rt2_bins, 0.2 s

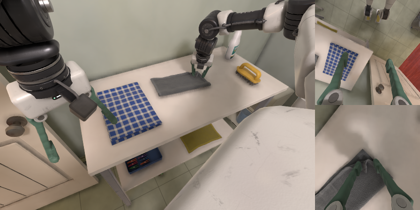R 559 -726 884, 20 -36 -91, -87 -49 0, 39. L 430 -56 1118, 0 0 -100, 0 100 0, 124. Camera 184 -54 1417, 49 -46 -74, -68 -73 0

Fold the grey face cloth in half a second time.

0 129 125 133 128 128 128 173 128 128 128 128 128 128 0
